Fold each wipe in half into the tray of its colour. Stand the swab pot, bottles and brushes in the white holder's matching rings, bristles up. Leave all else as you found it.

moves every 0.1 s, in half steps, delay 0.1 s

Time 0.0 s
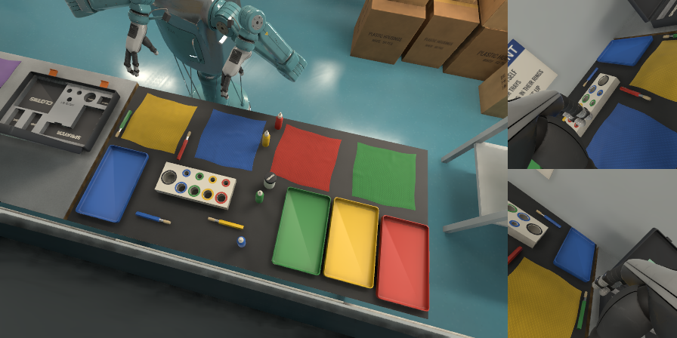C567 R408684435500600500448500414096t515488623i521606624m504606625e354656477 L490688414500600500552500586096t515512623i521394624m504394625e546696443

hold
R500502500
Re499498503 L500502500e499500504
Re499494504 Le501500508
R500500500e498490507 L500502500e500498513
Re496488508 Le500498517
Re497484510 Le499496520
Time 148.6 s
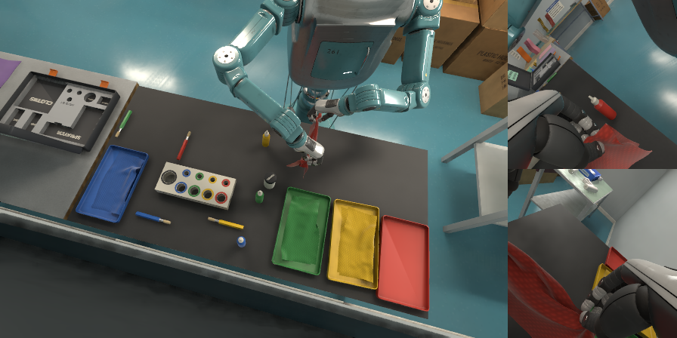C567 R557706348500600500594500466000t516545621i521559624m504556624e488660408 L572706389500600500594500466000t516453622i521440625m504437623e653689403

R500478500 L500480500
L500490500
L500496500
hold
hold
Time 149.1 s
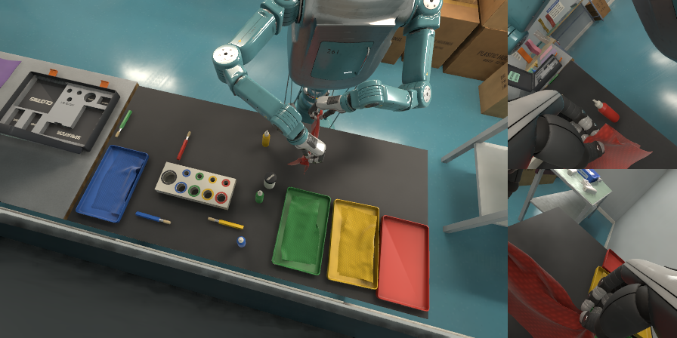C567 R557702348500600500594500466000t516545621i521559624m504556624e488658408 L572703389500600500594500466000t516453622i521440625m504437623e652686401

hold
hold
hold
hold
hold
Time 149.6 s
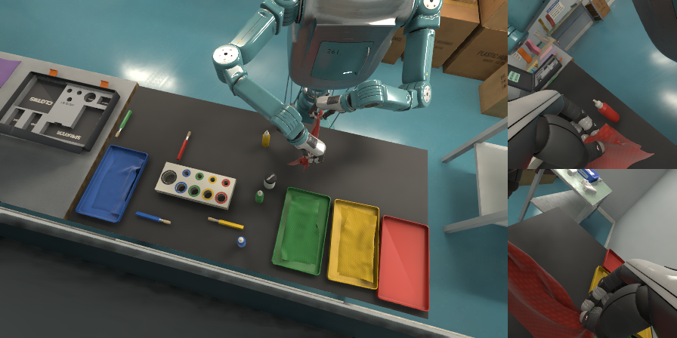C567 R557703348500600500594500466000t516545621i521559624m504556624e488659408 L572703389500600500594500466000t516453622i521440625m504437623e652686401

hold
hold
hold
hold
hold
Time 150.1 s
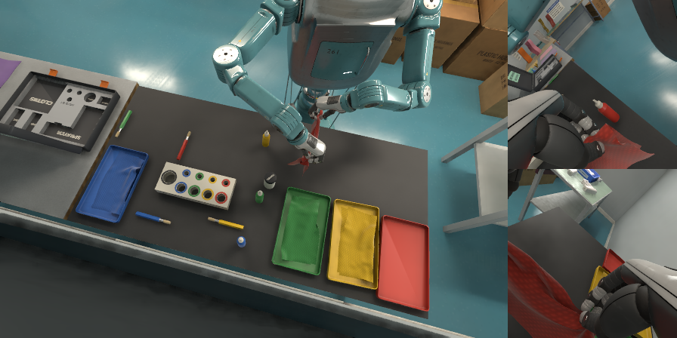C567 R557703348500600500594500466000t516545621i521559624m504556624e488659408 L572703389500600500594500466000t516453622i521440625m504437623e652686401

hold
hold
hold
B502501501
B508504504
R501500497 B517509509
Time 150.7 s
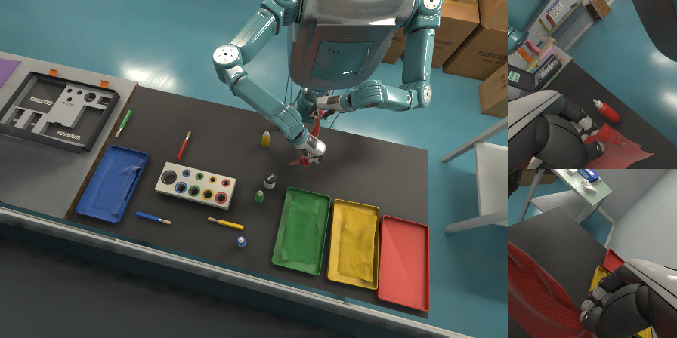C567 R557702348500600500594500466000t516545621i521559624m504556624e488659408 L572703389500600500594500466000t516453622i521440625m504437623e652686401

B528515514
B537520519
B544524524
B549527527
B553530529
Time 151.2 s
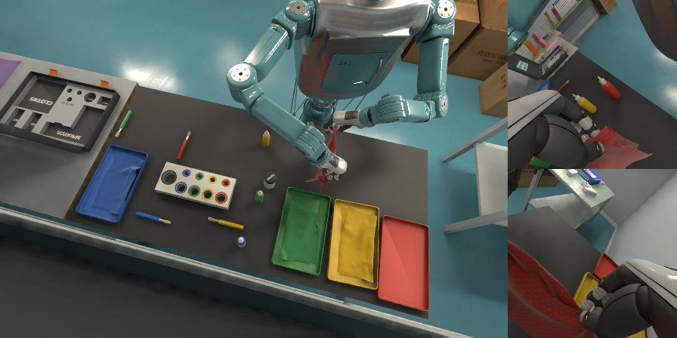C567 R575702329500600500596500472000t516545621i521559624m504556624e503659385 L587703371500600500596500472000t516453622i521440625m504437623e667686389

B556531530
B556531530
B554530529
B550528527
B545525525
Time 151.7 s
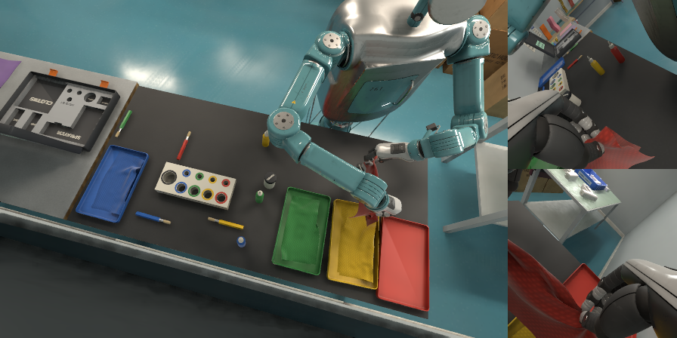C567 R611703298500600500599500483000t516545621i521559624m504556624e533659346 L619703341500600500599500483000t516453622i521440625m504437623e695686368

B538521521
B530517516
B521512511
B511506506
hold
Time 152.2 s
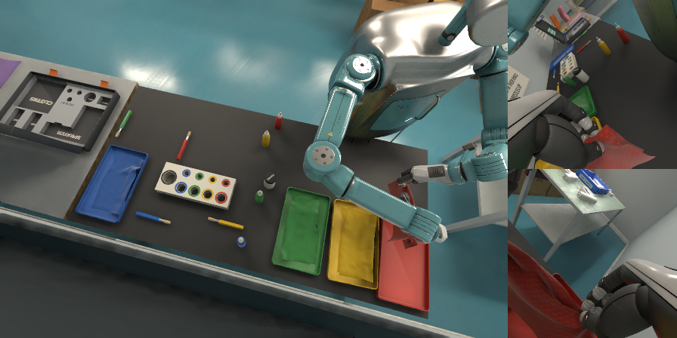C567 R637703280500600500600500490000t516545621i521559624m504556624e556658321 L642703324500600500600500491000t515453622i521440625m504437623e716686356

hold
hold
hold
hold
hold
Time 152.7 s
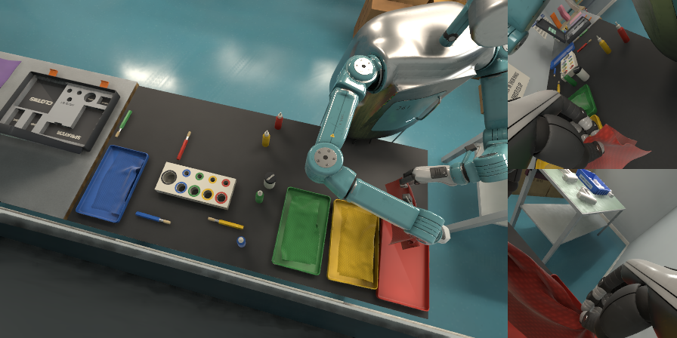C567 R637702280500600500600500490000t516545621i521559624m504556624e555658322 L641703324500600500600500491000t515453622i521440625m504437623e716686356

hold
hold
L499500498
R495500493498502501500 L497500492
R491500486494502502500 L493500486498498501500
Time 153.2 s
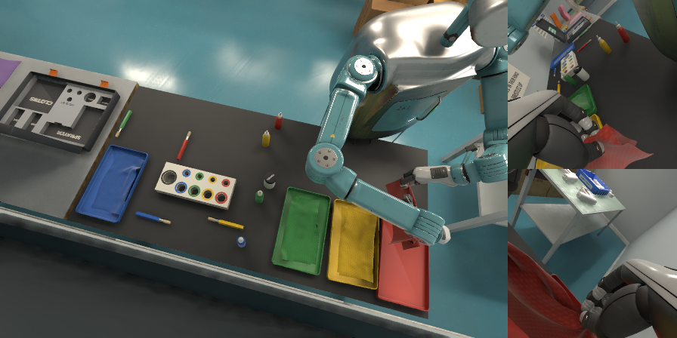C567 R637702280500600500600500490000t516545621i521558624m504556624e555658322 L641703324500600500600500491000t515453622i521440625m504437623e716686356

R484500478492504503500 L490500478497496503500
R479500471490506502500 L487502471497494503500
R474502465486508503500 L483502459497494503500
R472502457482508504500 L478500453495494504500e483478487
R468502454483510506500 L478500451493492505500e490470484
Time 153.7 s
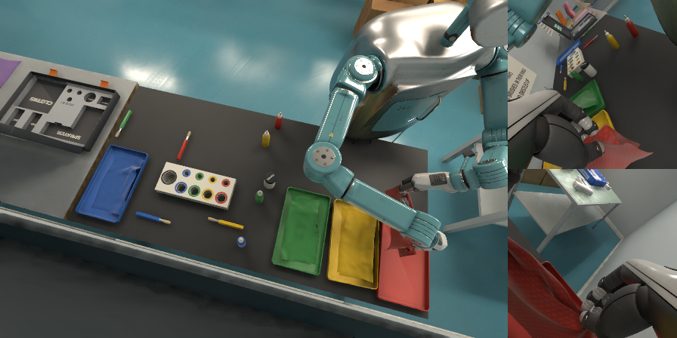C567 R632703272497600491599501485000t516545621i521558624m504556624e553658322 L638703316498600498600502495000t515453622i521440625m504437623e712683354

R468500454483510506500 L480500450493492505500e490466484
R468500454482510504500 L480502450493492505500e488466485
R468500454482510504500 L477502449493492505500e484466485
R466504455482510504500 L478502451495492504500e480466486
R469502456482510504500 L480500450495492504500e476468487
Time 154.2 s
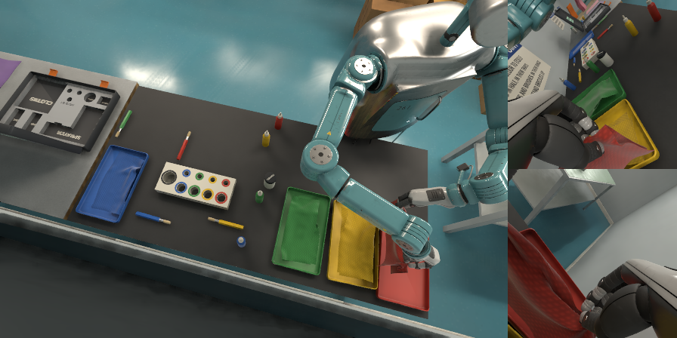C567 R624703261492597477597503477000t516545621i521558624m504556624e552657323 L632703303495600493600505501000t515453622i521440625m504437623e709676350

R473502461485508505500 L482500456495494504500e478470491
R478500468487506505500 L484500463495496504500e480472492
R484500474491504503500 L488500473495496504500e487478494
R487502483494504502500 L491500482e490486497
R495502491496502501500 L497500491
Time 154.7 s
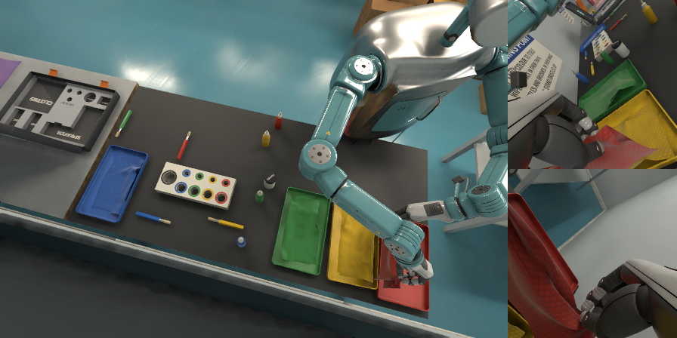C567 R617703250486593466595503470000t516545621i521558624m504556624e551657323 L628703292492599488599509506000t515453622i521440625m504437624e703667348

R497500497
hold
L500500500
hold
hold
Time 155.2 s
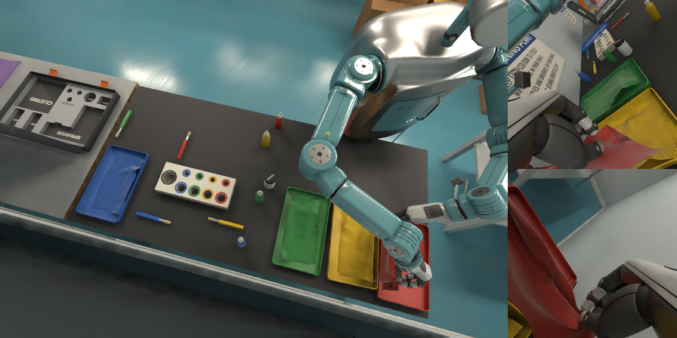C567 R616703249486593465595503469000t516545621i521558624m504556624e551657324 L627703291492599488599509506000t515453622i521440625m504437624e702667348

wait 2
R498504501 L498504501
R496510501 L494508502e500498500
R494516502 L492516503e502496499
R492520501 L492520501e501498502
R494526502 L494526500e498500501
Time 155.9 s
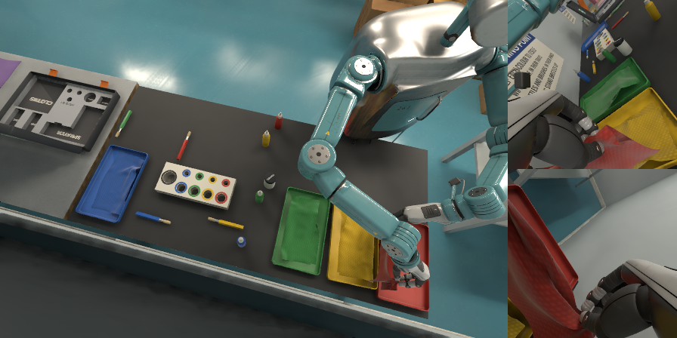C567 R616705250486593465595503469000t516545621i521558624m504556624e550658324 L626705292492599488599509506000t515453622i521440625m504437624e702667348

R498532501 L498530501e503500501
R508530497 L510530498501498502500e513502500
R518526496501500502500 L519526495e520502501
R526524495 L525524493499500504500e521500499
R528522494501500502500 L527522492e520500501
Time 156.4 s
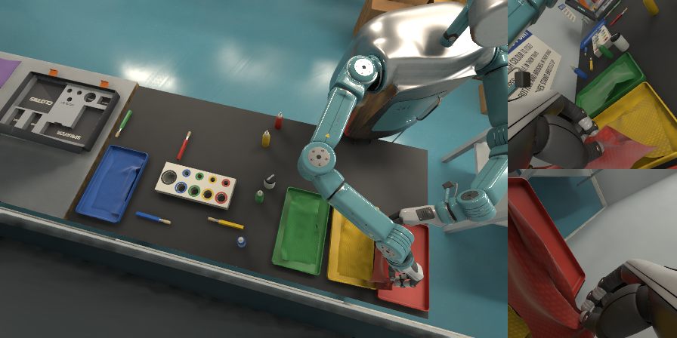C567 R616712249485593465595504469000t516545621i521558624m504556624e552661324 L627712291491599488599510507000t515453622i521440625m504437624e704667348

R527520492 L529520492501500502500e518504502
R529518492499500503500 L530520493501500502500
R529520492499500504500 L530520493501500502500
R531518493 L530518493501500502500
R530518493501500502500 L529518492501500502500
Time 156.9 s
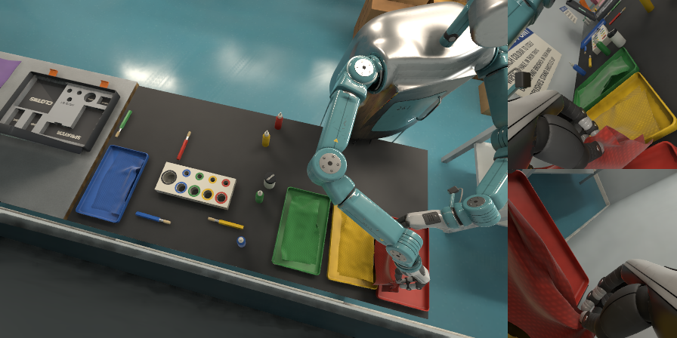C567 R625718247483592465595506469000t516545621i521558624m504556624e561664320 L635718289488599488599512507000t515453622i521440625m504437624e710670349

R529520492501500502500 L529518492501500504500e512506504
R527520492501500502500 L530520493e514506503
R528520494501500502500 L530522493501500502500
R528522494499500503500 L526522495501500502500
R529520492499500503500 L527520492501500502500
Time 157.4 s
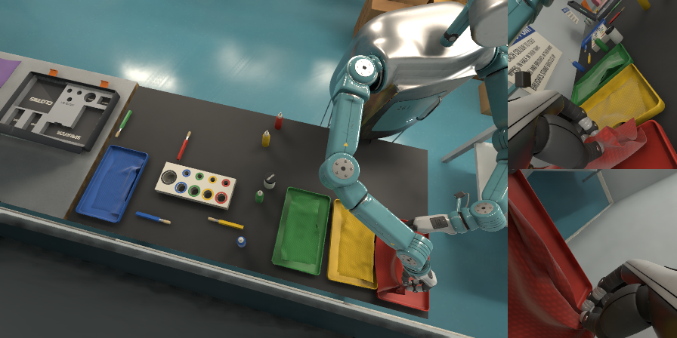C567 R631723246481592466595508469000t516545621i521558624m504556624e568666318 L642723287486598489599514507000t515453622i521440625m504437624e712672349

R529520492501500504500 L529522492501500502500
R527520492 L527522492501500502500
R528522494501500502500 L527522492501500502500
R527522492499500503500 L528522494501500504500
R527522492 L528520494
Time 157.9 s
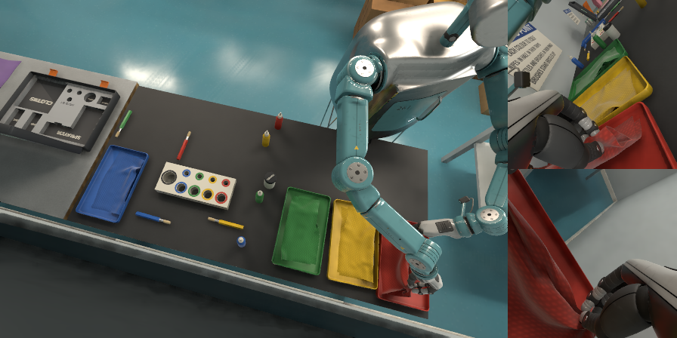C567 R639729244479592467595511469000t516545621i521558624m504556624e581669317 L650729285484598490598517507000t515453622i521440625m504437624e714676351

R527520492499500504500 L529520492501500502500
R527520492 L527522492501500502500
R528522494501500502500 L525522493501500502500
R525520493501500502500 L525518493501500502500
R523516494 L521516494501500502500
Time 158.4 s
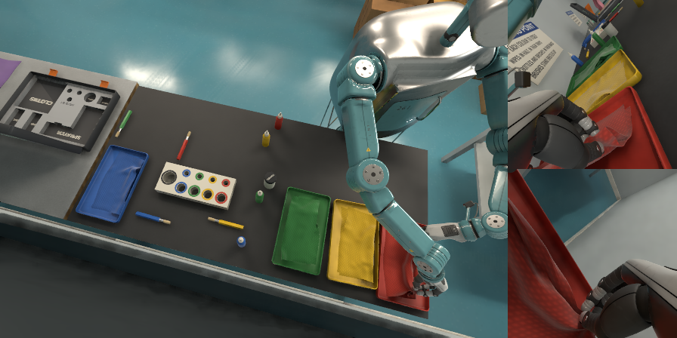C567 R646734242477592467594513469000t516545621i521558624m504556624e591671318 L657734284482598490598519507000t515453622i521440625m504437624e713678352

R519512495499500503500 L518514496
R516512496 L514512497
R509508497 L510508498501500502500
R506506498 L508506497
R504504499501500502500
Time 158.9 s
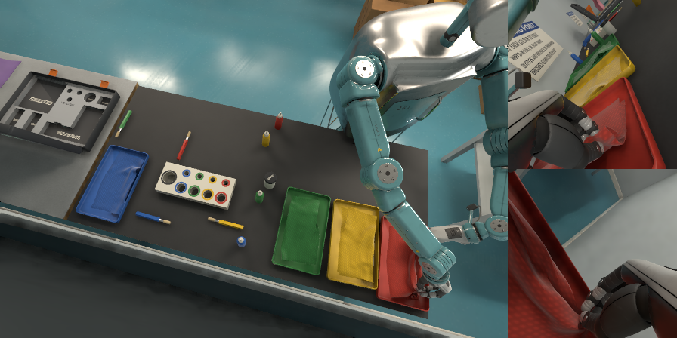C567 R650738241475591467594514469000t516545621i521558624m504556624e601672319 L661738283480598491598520507000t515453622i521440625m504437624e711679352

hold
R503500501500500500500
hold
hold
hold
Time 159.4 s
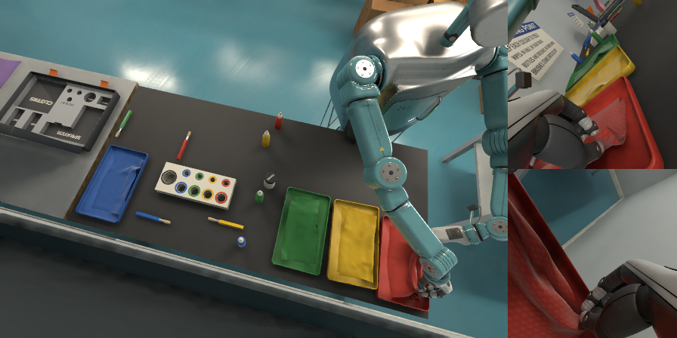C567 R651738241475591467594515469000t516545621i521558624m504556624e603672320 L661738282480598491598521507000t515453622i521440625m504437624e710678351

hold
Rt501506498i500493498m500499500 Lt501493497i499507497
Rt500495501i500501500m500505501 Lt501505501i499501500m500498501
Rt499484503i500508501m500510502 Lt500518503i500494501m500495502
Rt499481503i500510501m500511501 Lt500521503i500492501
Lt500517502
Lt500508500
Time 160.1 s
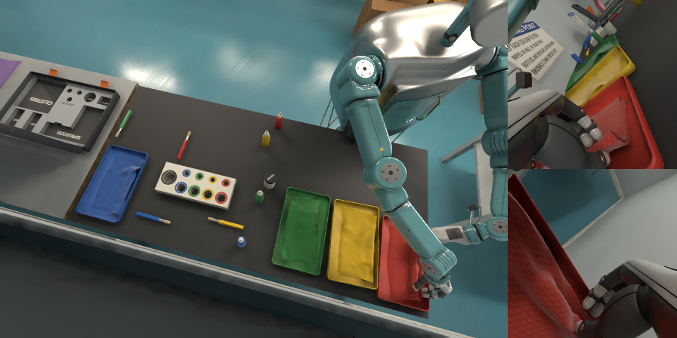C567 R651738241475591467594515469024t515528624i521567625m504567625e603672320 L661738282480598491598521507025t515472625i521433625m504432625e710678351

hold
hold
hold
hold
R500492500 L501496502
R499484504 L501490502
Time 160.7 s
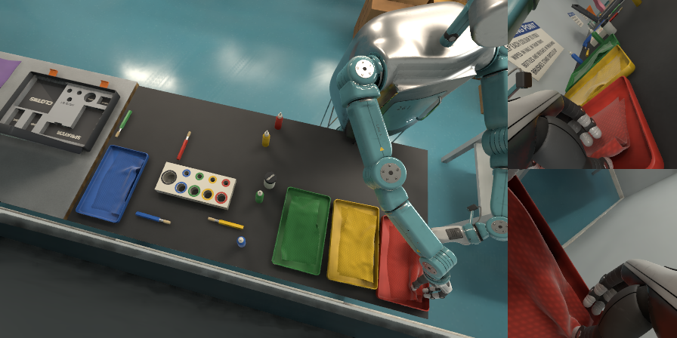C567 R651738241475591467594515469028t515525625i521568625m504568625e603672320 L661738282480598491598521507028t515475624i521432625m504432626e710678351

R499472509 L501484502e523492500
R496462512 L499476503i500499500m500499500e528488500
R483454517501504496500t500494500i500506500m500506500e433470486 L498468505t500506500i500494500m500494500e532488501
R466452523502508493500t500489500i500511500m500511500 L495460508500498500500t500511500i500489500m500489500
R449458529502512489500 L487462511
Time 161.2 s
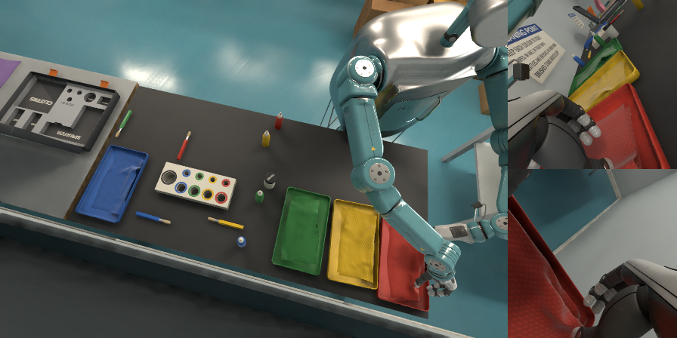C567 R649729244476591468594513467033t515523625i521571625m504571625e592668317 L661732283480598491598520507034t515477624i521429626m504429626e716677352

R440466528502514487500 L480466514499496498500
R436472528503514486500 L472470517499496496500
R435472526503514486500 L468474518501496496500
R435472526502514487500 L466476519501496497500
R435474526502514487500 L464478517499494498500
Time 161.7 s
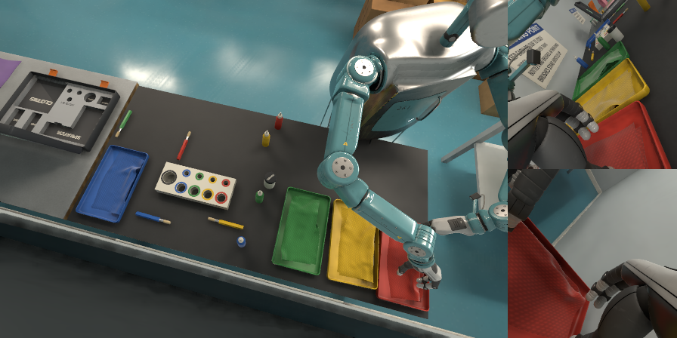C567 R633720251483594471590503456049t515515625i521579625m504579625e566664318 L655724287484598490598517510050t515486624i521421625m504421626e723673352

R436474528502514487500 L464478519499494496500
R436474528502514487500 L464478519501494496500
R441476524502512489500 L468480516501496497500e498476494
R448478521503510490500 L471484515499496498500
R461484516504508492500 L479486512
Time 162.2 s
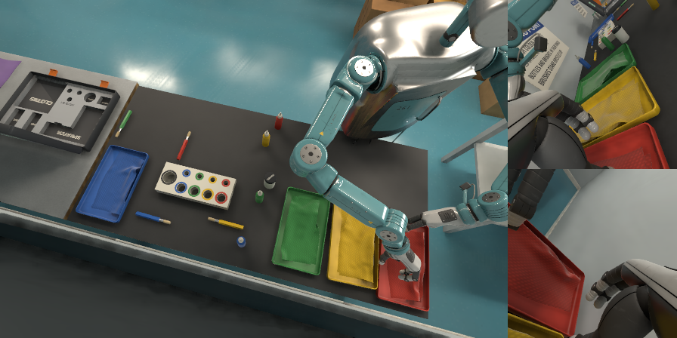C567 R617713258491596474584493446049t515515625i521579625m504579625e546662327 L646718292487599489598515515050t515486624i521421625m504421626e723668351

R473488512502506493500 L486490507499498498500
R483492506501504496500 L491494503
hold
R498500501
hold
